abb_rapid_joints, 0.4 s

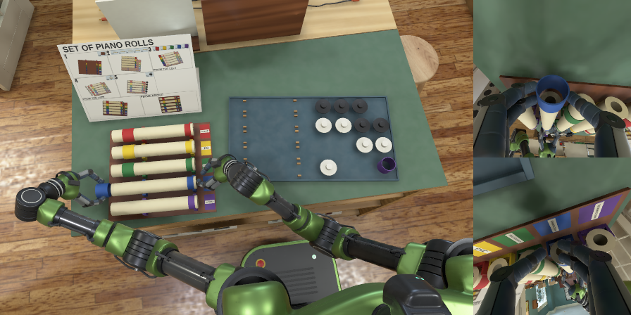R joints -53 27 97 -17 -78 -100, 460 327 45, 2 67 -75, -97 20 15, 17, tips 0 -18 145, 12 17 147, -12 16 147. L joints 62 51 56 52 -105 143, 459 679 46, -2 -53 -85, 100 -4 0, 42, tips 0 30 145, 12 -30 146, -12 -29 146. Torso joints 488. Base. Camera 160 245 1194, 30 -3 -95, -13 -99 0
T_ROB_R: MoveAbsJ [-53.4,27.3,96.6,-17.1,-78.4,-100.1], vmax, fine, tool0;
T_ROB_R: g_MoveTo 17.2;
T_ROB_R: Set_thumb [0.0,-17.7,145.3];
T_ROB_R: Set_index [11.5,16.8,146.8];
T_ROB_R: Set_middle [-11.5,16.4,146.5];
T_ROB_L: MoveAbsJ [61.7,51.3,55.5,51.6,-105.3,143.3], vmax, fine, tool0;
T_ROB_L: g_MoveTo 42.1;
T_ROB_L: Set_thumb [0.0,29.9,144.8];
T_ROB_L: Set_index [11.5,-29.9,146.4];
T_ROB_L: Set_middle [-11.5,-28.7,146.2];
Set_torso [488.3];
Set_base [0.0,0.0,0.0];

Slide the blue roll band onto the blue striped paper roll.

T_ROB_R: g_MoveTo 17.3;
T_ROB_R: Set_thumb [0.0,-17.3,145.9];
T_ROB_R: Set_index [11.5,16.7,146.8];
T_ROB_R: Set_middle [-11.5,16.7,146.6];
T_ROB_L: MoveAbsJ [61.2,48.9,61.4,50.7,-105.8,144.1], vmax, fine, tool0;
T_ROB_L: g_MoveTo 27.3;
T_ROB_L: Set_thumb [0.0,19.7,142.5];
T_ROB_L: Set_index [11.5,-20.2,144.4];
T_ROB_L: Set_middle [-11.5,-22.6,144.4];
Set_base [0.0,-0.1,0.0];
